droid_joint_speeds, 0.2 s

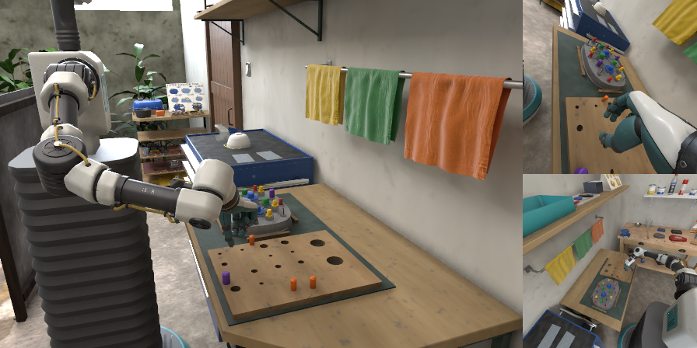R joints -3 65 68 -70 71 93, 380 -473 100, 4 6 -100, 58 81 8, 27, tips 15 26 124, 24 68 125, 6 68 125, -10 41 66, -22 40 59. Torso joints 448. Base. Camera 234 -1315 535, 24 92 -31, 97 -25 -2

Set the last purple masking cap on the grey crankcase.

[-0.08, 0.10, -0.54, 0.26, 0.29, -0.72, 0.71, 0.000, 0.000, 0.000, 0.000, 0.000, 0.000, 0.000, 0.000, 0.000, 0.000, 0.000, 0.000, 0.000, 0.000, 0.000, 0.000, 0.000, 0.000, 0.00]
